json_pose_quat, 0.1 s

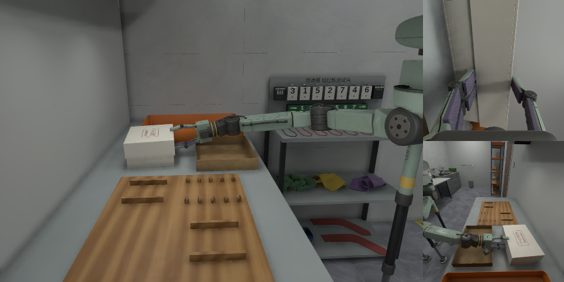R 932 -416 78, 98 8 -17, 17 3 99, 61. Base. Camera 838 803 440, -4 -95 -30, -100 5 -1
{"arm": {"position": [0.932, -0.416, 0.078], "rotation": [0.440, 0.515, 0.565, 0.471], "gripper": 0.061}, "base": [0.000, 0.000, 0.000]}

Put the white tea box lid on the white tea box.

{"arm": {"position": [0.932, -0.416, 0.077], "rotation": [0.438, 0.516, 0.567, 0.468], "gripper": 0.072}}
